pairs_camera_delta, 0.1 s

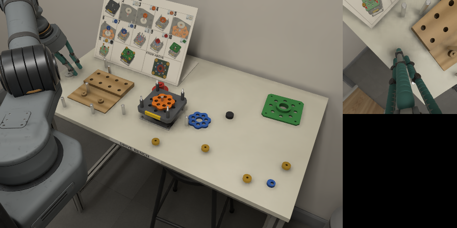R -396 -186 1302, 30 55 78, 86 20 -47, 26. Base. Camera 781, 0 -73 -69

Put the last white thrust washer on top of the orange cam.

position x=-9 y=+3 z=-3 rotation rx=-0.5 ry=-0.4 rz=+0.5 grip=+1 | base forward=+0 left=+0 turn_left=+0.0
